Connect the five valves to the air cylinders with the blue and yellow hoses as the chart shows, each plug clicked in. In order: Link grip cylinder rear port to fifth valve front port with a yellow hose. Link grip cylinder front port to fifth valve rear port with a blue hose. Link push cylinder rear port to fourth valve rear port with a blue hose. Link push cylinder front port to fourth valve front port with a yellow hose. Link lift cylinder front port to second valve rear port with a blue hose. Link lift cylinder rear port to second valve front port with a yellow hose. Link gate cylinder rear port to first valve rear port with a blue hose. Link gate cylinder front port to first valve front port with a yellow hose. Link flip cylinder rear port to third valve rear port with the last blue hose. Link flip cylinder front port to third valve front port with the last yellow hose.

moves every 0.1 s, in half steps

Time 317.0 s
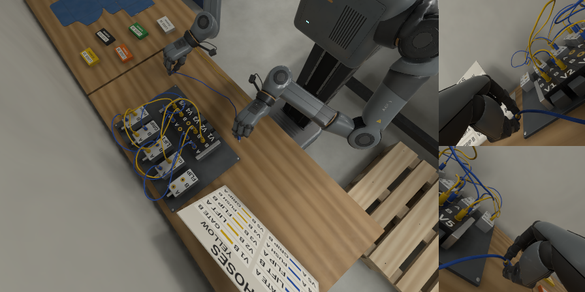C569 R437663394459590486423457453000t516534624i524556625m506545564r486543556e497593491 L505663323478590463563543565000t514464623i524443625m506455564r486457556e609660321

R466456465478518479500t505519493i499482492 L475480484527480518500
R484444461478518479500t505520493i498480491e485492483 L485480483526482520500e487504516
R499436457479518481500e487486483 L496480483526482520500e495504514
R517426452479518481500t505517494i499482492 L505482480527482518500
R529420451479518481500t505511497i499488496m500500499 L512482481527480518500
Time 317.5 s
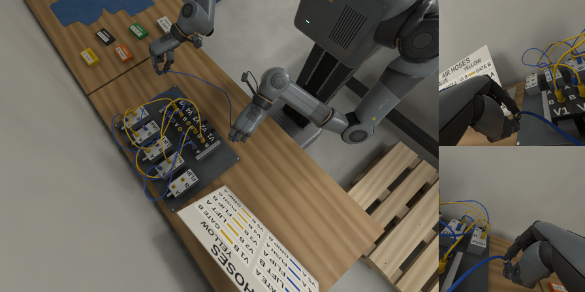C569 R435648382473593473409467475000t515535623i524556625m506545564r486543556e493591487 L501657319467593481543532584000t514464623i524443625m506455564r486457556e606662326

R535422450478516479500t505510497i499489496 L514482480527480518500t508480493
R539430449478516479500 L512484481527482518500
R541448450478518479500t503511497 L510484481525482518500
R540468453476520479500t503513496i499486494m500500501 L510486481525480518500t508481493i499520490
R541492457476520477500t503515495i499484493 L506488484525480518500t507487496i499514494e500504508
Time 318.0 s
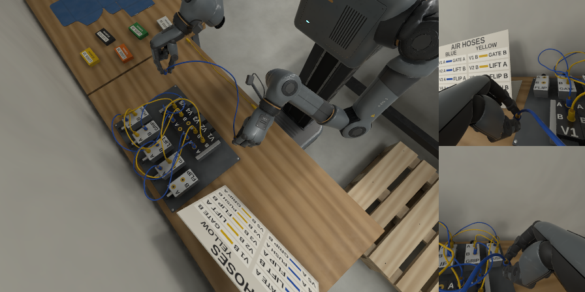C569 R445632369486589457402483497000t516534624i524557626m506545563r486543556e489592481 L504653314453588498523515596000t516464623i524443625m506455564r486457556e607665333

R541514459476518477500t504517494i499482492e483526473 L503490487527482516500t506491498i499510496e502498491
R542534461476518477500t504519493i498481492 L500492485525482516500e499498496
R540548463476518477500 L499492486525482516500t504490497e500500500
R538554470478516479500t505515495i499485494m500500499 L498494490522484515500e500498494
R534550473481516482500t504510497i499488496 L498494492520486514500e501498496
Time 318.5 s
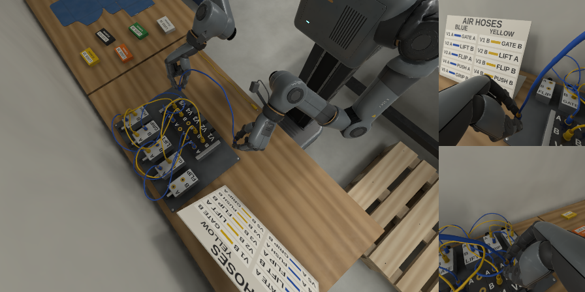C569 R457641358495580440401505515000t515535623i524557625m506545564r486543556e485602474 L503650311440579509507494600000t519466624i524443625m506455564r486457556e607665332

R529538476484512485500 L498496492515490511500
R522530482486510487500 L500498494512492507500
R514518490 L501498498507494504500
L500498500t502489497i499510496
R500500500500500500500
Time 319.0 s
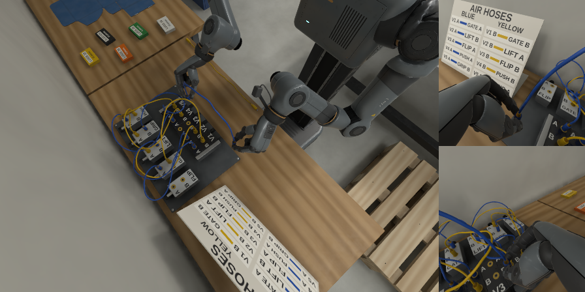C569 R462648354498574433404516521000t516535623i524557626m506545563r486543556e485609471 L503649310434574512501485599000t519466624i524443625m506455564r486457556e607665333

hold
hold
R500498500
hold
hold
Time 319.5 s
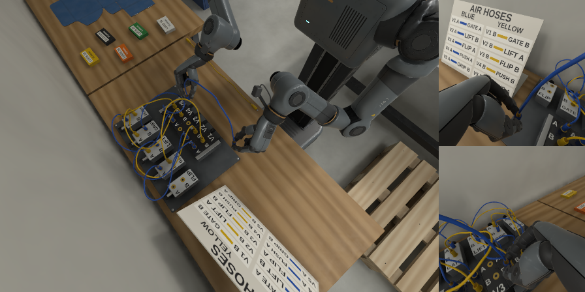C569 R461648354498574433404516521000t516535623i524557626m506545563r486543556e485609471 L503649310434574512501485599000t518466624i524442625m506455564r486457556e607665333

Lt501490497
Le510490465
L500498500500500502500e521474427
L500496498t502489497i499511496e523460412
L500496498e519452413
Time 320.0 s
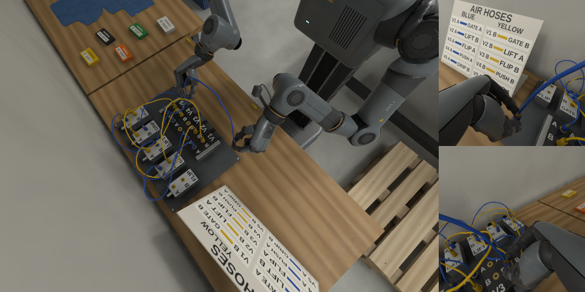C569 R461647354498574433404516521000t516535623i524557626m506545563r486543556e485609471 L503649310434574512501485599000t517465624i524443625m506455564r486457556e610660321

L498496500500502500500t503487496i499513495e518446415
Lt503489497i499511496e515440420
Le514432426
L500498500t503487496i499513495e511428431
L499496502t503485495i499515494e507422436
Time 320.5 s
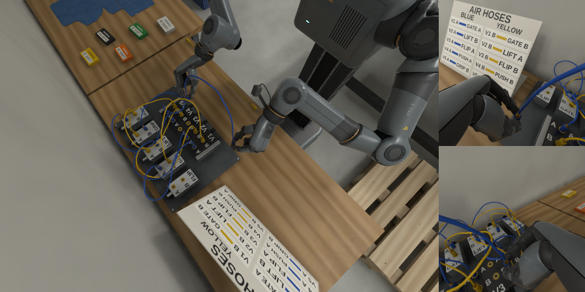C569 R461647354498574433404516521000t516535623i524557626m506545563r486543556e485609471 L503650310434574512501485599000t517465624i524443625m506455564r486457556e614644301

Lt503483494i498517493e504420443
Lt504485495i499515494e503432456
Lt504488496i499513495
Lt504490497i499511496
Lt504491497i499510496
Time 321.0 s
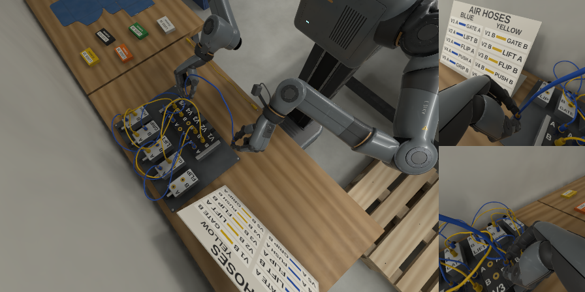C569 R461648354498574433404516521000t516535623i524557626m506545563r486543556e485609471 L503649310434575512501484599000t516465623i524443625m506455564r486457556e614631292

hold
hold
R495490497 L488496495t503490497
R488476493 L472488487500496502500
R480462486 L453482477502494501500e457490501
